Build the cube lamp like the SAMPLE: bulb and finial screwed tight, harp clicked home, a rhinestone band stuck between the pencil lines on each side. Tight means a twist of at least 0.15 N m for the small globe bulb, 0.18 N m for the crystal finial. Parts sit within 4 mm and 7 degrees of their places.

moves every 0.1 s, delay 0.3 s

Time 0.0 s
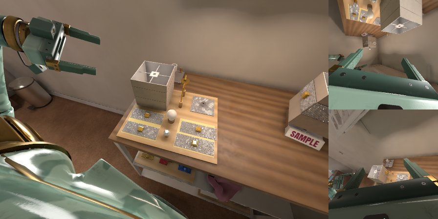C549 R565500319472532590593532517110e625528234 L454536339588541523487475596110e385574290

hold
R500497499 L500497499
R499490498e498492499 L499490498e497489497
R499481497e496484497 L499482498e495479495
R498474497501500500500e495478496 L499476498501500500500e495474496
R499472498e495476497 L499472499e495472499
R500474500e495476497 L500473500e495472499
R500478501e496479497 L500478500e496475498
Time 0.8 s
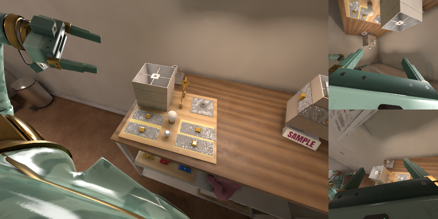C549 R566499320472532591593532518110e625529236 L455535340588541523487475596110e385574291

R500482500e496482497 L500481500e497478497
R501481500e496481497 L500481500e497478497
R501481501e496481497 L501481500e497477497
R501486501e497484496 L500485501e498480495
R501494501499500500500 L500493501499500500500e499488495
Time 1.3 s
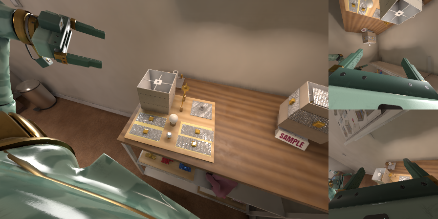C549 R568498324472532591593532518110e625529238 L457534345588541523487474596110e385571294

hold
hold
hold
hold
hold
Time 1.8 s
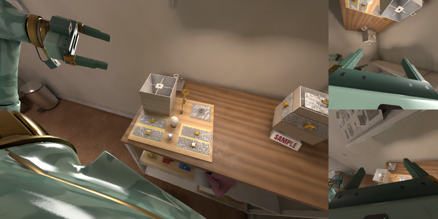C549 R570501327472532590593532517110e625530239 L459537347588541523487475596110e385570295

R498500499
R494503500500497499500
R487508501501493497500
R479513501501488496500e499506503
R471518501502484496500e499505502
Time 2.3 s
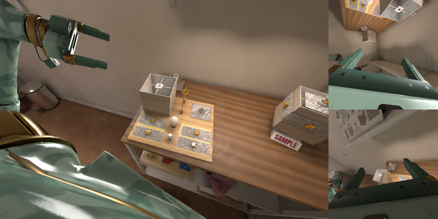C549 R570501327472532590593532518110e625530239 L459537347588541523487475596110e385570295

R464521499503481497500e499507502
R458523496504479498500e499509503
R454525493505477500500e498511504
R452525490507476502500e498514504
R453522487508476506500e497516505
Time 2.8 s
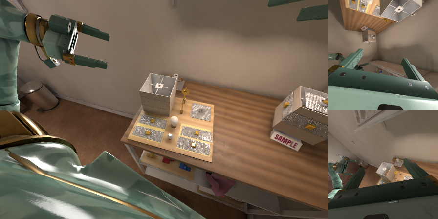C549 R555510327450532581587525543110e625533240 L459537347588541523487475596110e385570295

R455519485509478510500e497517504
R459516485510482514500e497518503
R466514488510488518500e496520503
R475514493508494520500e496521502
R485516500506502519500e495521502
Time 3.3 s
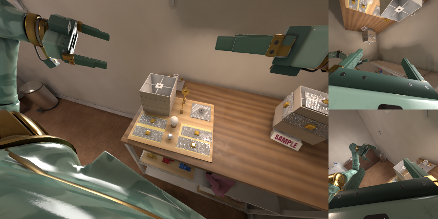C549 R530522321419515557559523577110e623540243 L459536347588541523487475596110e385570295

R494523508503509517500e495522501
R500532512500515514500e494522501
R507542516496520509500e494520500
R512555516491523503500e494520499
R515565512488524497500e494518498
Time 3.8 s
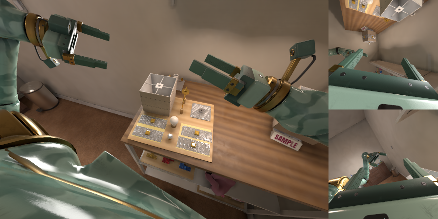C549 R521532321421481558551532580110e621550244 L459536347588541523487475596110e385570295

R516574505485523490500e494517498
R515579497483521485500e494516499
R515579488482517481500e494514499
R514574481481513479500e495512498
R513569475481510478500
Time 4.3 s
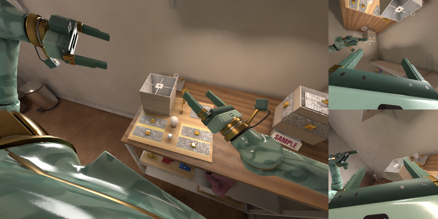C549 R528566327451498587579541545110e618561243 L459537347588541523487475596110e385570295

R511561472482506479500
R510551471484503481500
R508540474487501483500
R506530478489500487500e497508498
R504521483492500491500
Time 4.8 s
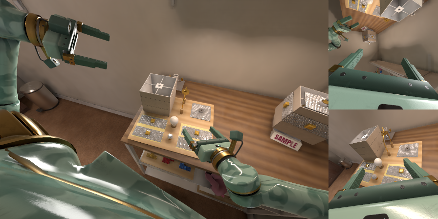C549 R535603315476541588597516519110e615568242 L459537347588541523487475596110e385570295

R503511490496500495500
R501503497498500498500
hold
R500499500
hold
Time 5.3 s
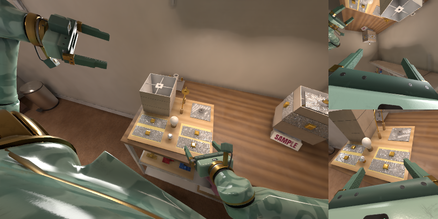C549 R537615305485557581598500518110e614572241 L459536347588541523487475596110e385570295

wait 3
L503499499498500498500
L507497499496500495500
L511495498492501493500
L515493496488502490500
R500500500 L520491496484503487500
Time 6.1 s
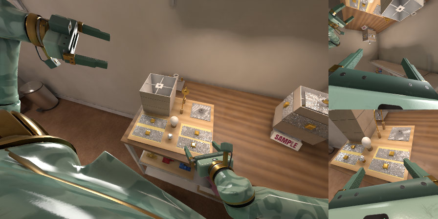C549 R537615305485558580598500518110e614571241 L460536347589539522486477596110e385570295

L524487495480504484500
L526484493476505482500
L529480492472507481500
L531477491467510480500
L531474491463512481500e518508517
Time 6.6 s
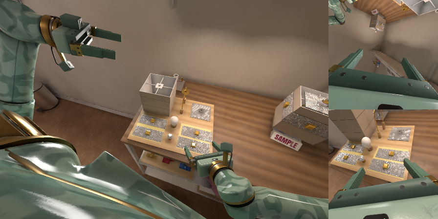C549 R537615306486558580598500518110e614571241 L470531345597523508490508599110e389573299

L531470491459515482500e520506518
L532467491454518483500e523505521
L531465494450521485500e525505521
L531466499446523487500e526504521
L532467505442526489500e526502520
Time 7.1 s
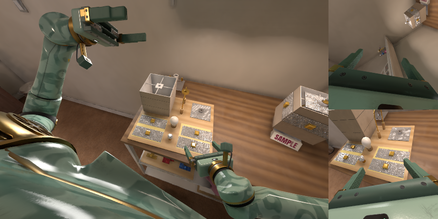C549 R537616306486558581598500517110e614572241 L486518341598485483522568570110e399577309

L534473511440528492500e526501519
L537480516438529495500e526498519
L543489519437530499500
L550499519436531503500
L556510518437529507500
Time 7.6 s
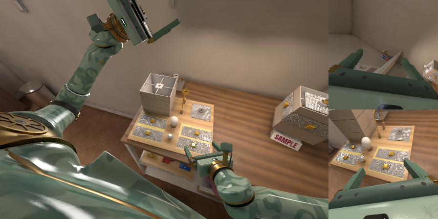C549 R537616306486558581598500517110e613571241 L504501343581445479546581463110e413578320

L560523515438527510500
L561536511439524512500
L560547505442520515500
L556555499446516518500e519487512
L550561493450512519500e517486511
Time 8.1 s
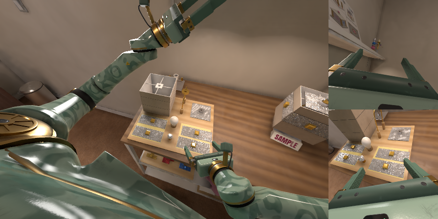C549 R537615306486558581598500517110e613571241 L533506353582443506501490401110e427574330

L542564488453508520500e517487510
L532563485459504520500e514487508
L523561484465502520500e513487508
L515555484470500519500e511488507
L509549485475499517500e510489506
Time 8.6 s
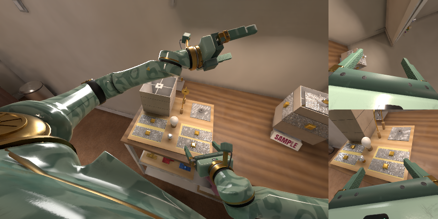C549 R537616306486558580598500518110e613571241 L559537351597487521498412452110e438569336

L505541487480498515500e509490505
L502532489485498512500e507492504
L500522492490498509500e505494503
L499513495494499506500e503496501
L499506498e501497501
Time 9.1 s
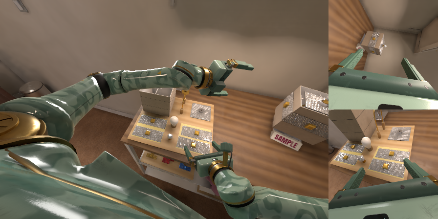C549 R537615306485558580598500518110e613571241 L566563344594526520527404499110e444564339

hold
hold
hold
L500499499
hold
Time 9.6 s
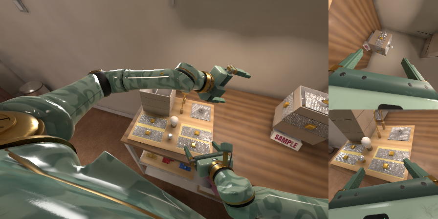C549 R537615305485558580598500518110e613571241 L566569342592534518533406507110e445562339

hold
L500499499
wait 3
B499502498
B497506495
L499499499 B494511490
B491516485
B488522480
B485527475
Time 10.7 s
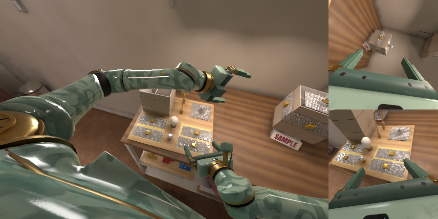C549 R537615306485558580598500518110e613571241 L566569342592534518534406507110e445562340

B483531471
B482535468
B480538465
B479541463
B477543460
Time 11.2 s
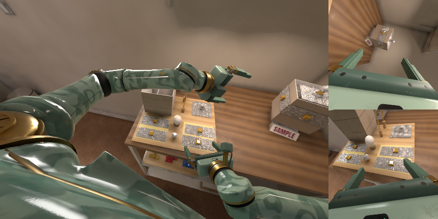C549 R537615306485558580598500518110e613571241 L566568342592534518533406507110e445562340

B477545459
B476546458
B476546458
B476545459
B477545459
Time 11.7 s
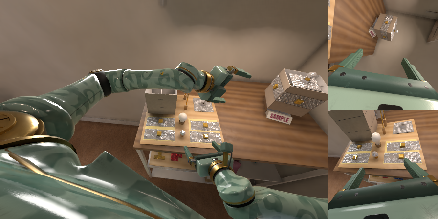C549 R537615306485557581598500518110e614571241 L566568342592534518533406507110e445562340

B478543461
B479540463
B480537466
B482534469
B484530473
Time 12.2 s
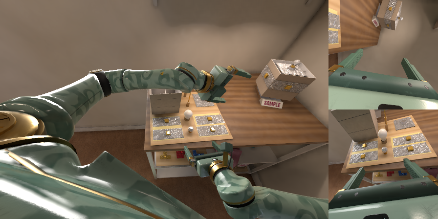C549 R537615306486557581598500518110e614571241 L566568342592534518533406507110e445562340

B487525477
B489520481
B492515486
B494510491
B497505495
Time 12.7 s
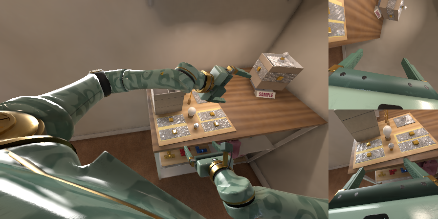C549 R538615306486558581598500518110e614571241 L566568342592534518533406507110e446562340

B499507494
B501517486
B502530475
B502540466
B502546461
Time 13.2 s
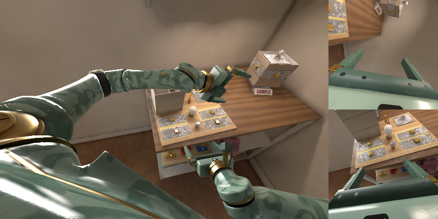C549 R537615306485557581598500518110e613571241 L566568342592534518534406507110e445562340

B502545461
B502541465
B502533472
B501520483
hold
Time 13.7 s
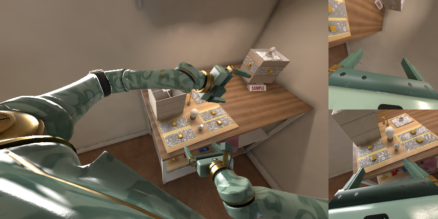C549 R538615306486558581598500518110e614571241 L566568342592534518533406507110e445562340

B500501499
hold
L499500501500499500500 B500502498
L498500501 B500504497
B500505496
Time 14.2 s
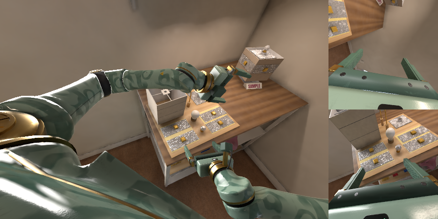C549 R537615306485557581598500517110e613571241 L566568342592534518534406507110e445562340

L500499499 B500505496
B500506495
B500507494
B500508493
B501508493
